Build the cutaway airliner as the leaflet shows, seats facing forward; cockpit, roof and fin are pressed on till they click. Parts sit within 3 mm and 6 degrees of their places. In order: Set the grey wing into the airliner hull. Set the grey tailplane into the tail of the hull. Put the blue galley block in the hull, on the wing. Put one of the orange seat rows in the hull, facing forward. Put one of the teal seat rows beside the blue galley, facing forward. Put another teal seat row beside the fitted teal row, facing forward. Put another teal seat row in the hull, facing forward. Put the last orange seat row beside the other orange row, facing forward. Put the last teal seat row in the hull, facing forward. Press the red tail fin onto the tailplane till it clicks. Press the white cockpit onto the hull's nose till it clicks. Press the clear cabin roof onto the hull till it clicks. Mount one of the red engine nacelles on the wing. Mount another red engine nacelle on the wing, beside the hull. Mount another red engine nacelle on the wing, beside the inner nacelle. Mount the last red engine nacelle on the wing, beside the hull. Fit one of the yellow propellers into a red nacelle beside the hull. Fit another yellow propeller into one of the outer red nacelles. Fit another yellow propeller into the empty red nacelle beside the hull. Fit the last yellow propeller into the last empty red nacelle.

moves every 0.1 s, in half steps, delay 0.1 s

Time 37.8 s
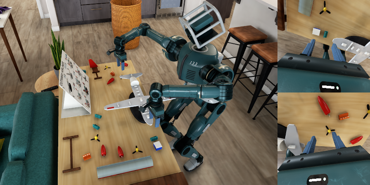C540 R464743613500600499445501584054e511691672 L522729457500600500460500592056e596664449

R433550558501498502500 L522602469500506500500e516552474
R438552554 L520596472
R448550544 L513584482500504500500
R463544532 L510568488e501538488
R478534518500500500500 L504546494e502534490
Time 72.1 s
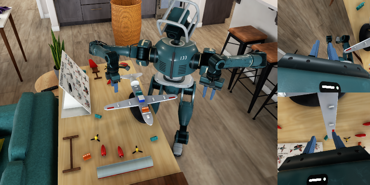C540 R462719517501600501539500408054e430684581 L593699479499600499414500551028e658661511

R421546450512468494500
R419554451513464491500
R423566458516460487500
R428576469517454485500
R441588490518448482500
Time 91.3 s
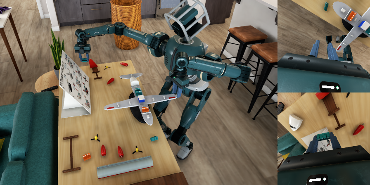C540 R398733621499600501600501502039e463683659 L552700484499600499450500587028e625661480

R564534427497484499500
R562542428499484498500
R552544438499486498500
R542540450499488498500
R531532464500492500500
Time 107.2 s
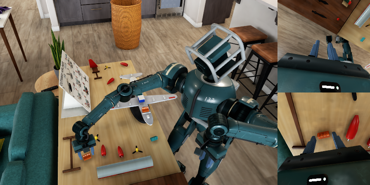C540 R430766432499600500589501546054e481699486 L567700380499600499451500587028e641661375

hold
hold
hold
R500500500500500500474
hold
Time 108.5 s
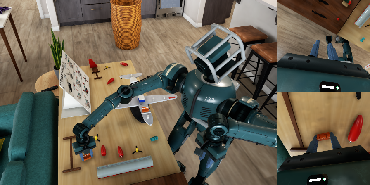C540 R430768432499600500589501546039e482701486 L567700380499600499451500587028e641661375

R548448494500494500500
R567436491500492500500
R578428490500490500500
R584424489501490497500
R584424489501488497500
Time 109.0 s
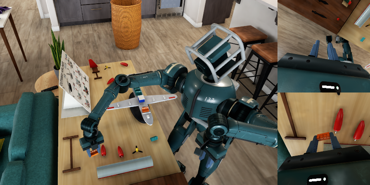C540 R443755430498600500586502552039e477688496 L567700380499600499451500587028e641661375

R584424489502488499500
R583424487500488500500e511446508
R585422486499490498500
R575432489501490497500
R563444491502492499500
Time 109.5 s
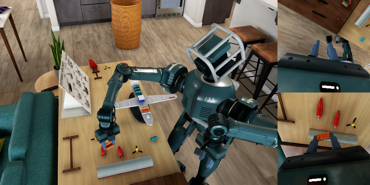C540 R465735426499600499580501560039e479675500 L567700379499600499451500587028e641661375

R544460494500494500500
R531472495
R515488499
hold
hold
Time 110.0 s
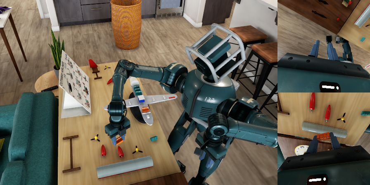C540 R476726425500600499577501563039e481669500 L567700380499600499451500587028e641661375

B499500499
B495500492
B488499479
B480498464
B472498450
B465498438
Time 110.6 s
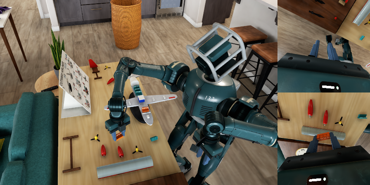C540 R475726435500600500581501559039e484669510 L564700384499600500455500589028e637661376

B460498430
B458498425
B457499423
B458499424
B461498431
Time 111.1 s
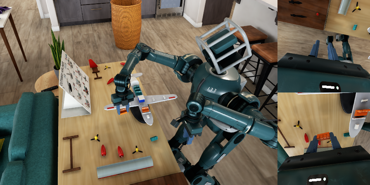C540 R479726481500600499593501537039e507670551 L553700410499600500479500598028e622661384

B466498439
R499500498 B473499450
R499500498502498499500 B480499463
B489499479
hold
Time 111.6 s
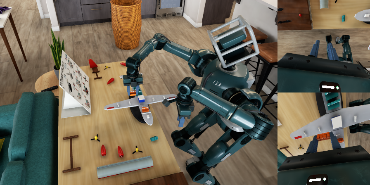C540 R491725517499600499598501518039e533669580 L549699433498600500499500600028e611661393

hold
hold
hold
hold
R511510490500498500500
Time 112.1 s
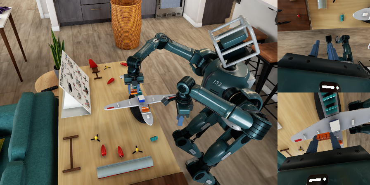C540 R492726519500600500599500517039e534670581 L549700434498600500501500600028e610661394

R525524478500496500500
R543538465500494500500
R551546459500492500500
R553548459500492500500
R546544463500492500500
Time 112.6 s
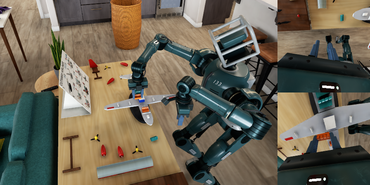C540 R500732513499600500598501521039e533671580 L549700434498600500501500600028e610661394

R534530474
R520518483499496498500
R510508493
R506506495
hold
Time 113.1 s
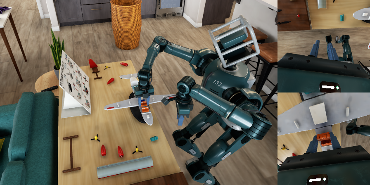C540 R507739507500600500597500525039e532673577 L549700434498600500501500600028e610661394

hold
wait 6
R501502502
R502504504
R502506504
R498506501
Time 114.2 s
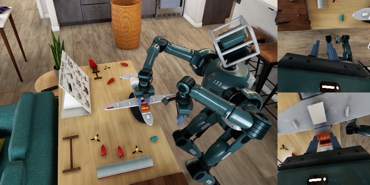C540 R508740507500600500597500525039e532673577 L549700434498600500501500600028e610661394

R500508500
R500508500
R500506500
R500504500
R500506500
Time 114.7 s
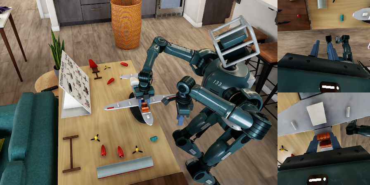C540 R508742507500600500597500525039e532674577 L549700434498600500501500600028e610661394

R500508500
R500508500
R500506500
hold
hold
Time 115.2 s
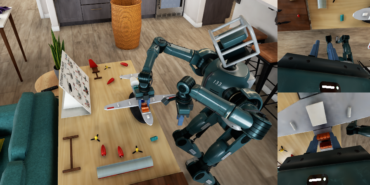C540 R508743507500600499597500525039e532674577 L549699434498600500501500600028e610661394

R500502500500500500511
hold
hold
hold
R500480500
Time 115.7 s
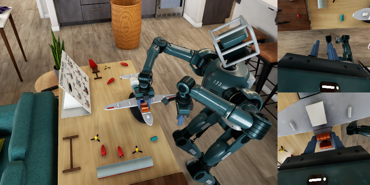C540 R508744507500600499597500525050e532675577 L549700434498600500501500600028e610661394

R500446500
R504432487500498500500
R513448464500496500500
R523472435500494500500
R529480411500492500500
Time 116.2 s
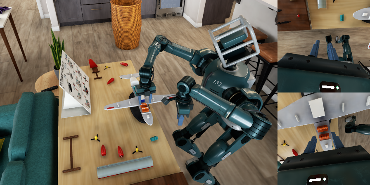C540 R510732502500600499596500527050e533670575 L549699434498600500501500600028e610661394

R533490398500490500504
R536502394500490500500
R534522400500490500500
R531544406500490500500
R526568422498492501500
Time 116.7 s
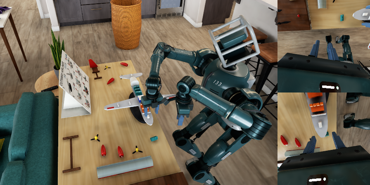C540 R518733476500600500594500535054e535671552 L549699434498600500501500600028e610661394

R519586441498494501500
R513592460498496501500
R506584477
R502566490
R501544497500498500500
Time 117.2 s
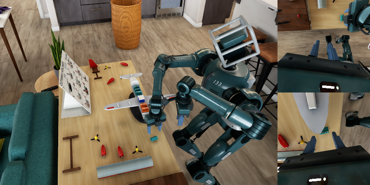C540 R522754464500600499592500539054e536682537 L549700434498600500501500600028e610661394

R500526500
R500514500
R500506500
hold
hold
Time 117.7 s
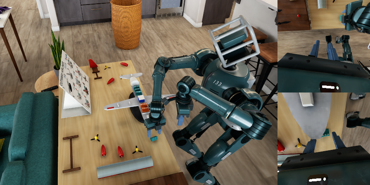C540 R522760464500600500592500540054e536686536 L549700434498600500501500600028e610661394

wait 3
R500510500
R500522500
R502530499
R502528499
R500526500
R498522501
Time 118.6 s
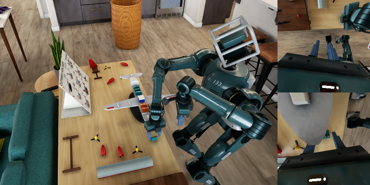C540 R523765464500600500592500540054e536689536 L549700434498600500501500600028e610661394

R500516500
R502510499
hold
R500502500
R498500501500500500474
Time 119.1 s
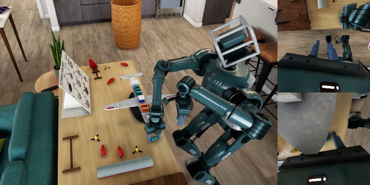C540 R523768464500600500592500540054e535691535 L549700434498600500501500600028e610661394

hold
hold
hold
hold
hold
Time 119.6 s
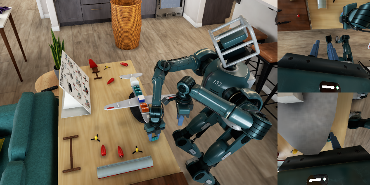C540 R522768464500600500592500540039e535691535 L549700434498600500501500600028e610661394

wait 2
R505482493500498500500
R511462486500490500500
R513434491500472500500
R512414505500452500500
R502402526500436500500
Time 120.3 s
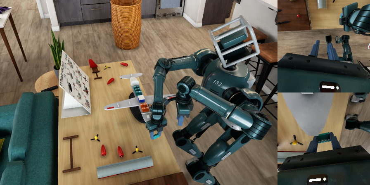C540 R524759463500600500586501552039e536687535 L549700434498600500501500600028e610661394

R496402545500426500500
R487410563500422500500
R482418574500422500500
R476430586502422499500
R473438592502422499500e493474589
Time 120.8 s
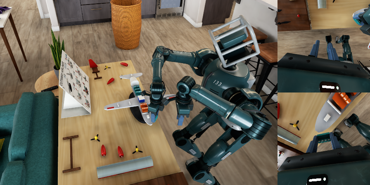C540 R522735477499600499535501594039e533676549 L549700434498600500501500600028e610661394

R473452597502424499500e497480591
R470460600500424500500
R468470606500424500500
R467478607500424500500
R467490608502424499500
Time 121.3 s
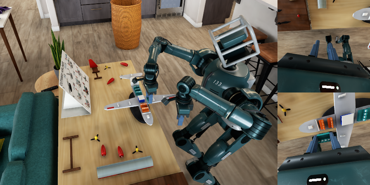C540 R514724503500600499469501595039e532672574 L549700434498600500501500600028e610661394

R467498608502422499500
R466506609502420499500
R465512608500420500500
R467520607500420500500
R466526605501420502500e531524574
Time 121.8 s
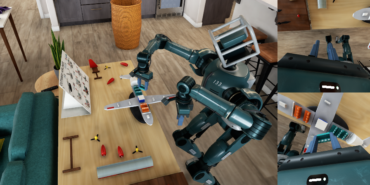C540 R505725531500600499415501553039e536678597 L549700434498600500501500600028e610661394

R466534598501422502500
R466540593500422500500
R470544578500430500500
R473544563500442500500
R482536536503462501500
